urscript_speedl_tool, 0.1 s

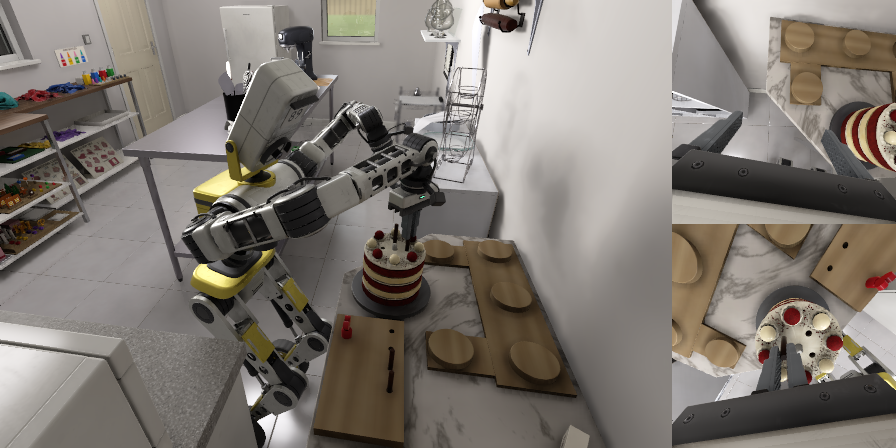R 174 483 732, 0 100 0, -81 0 -58, 10. L 194 478 1000, 47 87 -16, -32 0 -95, 110. Base. Camera 676, 0 53 85, 100 0 0

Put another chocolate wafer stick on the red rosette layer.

speedl(in_tool([0.000, 0.000, 0.003, 0.00, 0.00, 0.00]), a=5) # right
rq_move(233) # right
speedl(in_tool([0.000, 0.000, 0.000, 0.00, 0.00, 0.00]), a=5) # left
rq_move(0) # left
set_base([0.000, 0.000, 0.00])
